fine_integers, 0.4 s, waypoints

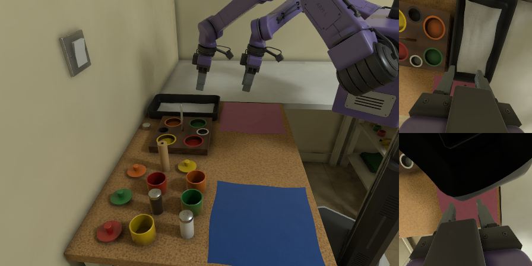R 455 91 141, 16 10 -98, 52 -86 0, 50. L 608 183 141, 16 9 -98, 52 -85 1, 50. Base. Camera 15 931 532, 53 -65 -55, -79 -62 -3
45503,9138,14078,-29648,-8260,-2780,5009,60786,18295,14053,-29698,-8343,-2793,4996,0,0,0

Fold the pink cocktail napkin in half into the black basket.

34180,2044,5046,-30250,-8440,-36,5009,49602,11315,5071,-30210,-8470,-101,4996,12,0,1
